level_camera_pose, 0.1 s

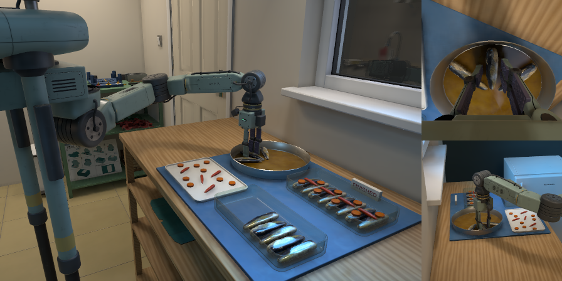R 142 414 1051, 0 100 0, 68 0 73, 36. Base. Camera 451, 0 34 94, 100 0 0
R536603513500600500568500573036 B500500500

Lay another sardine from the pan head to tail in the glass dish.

R536603513500600500568500573021
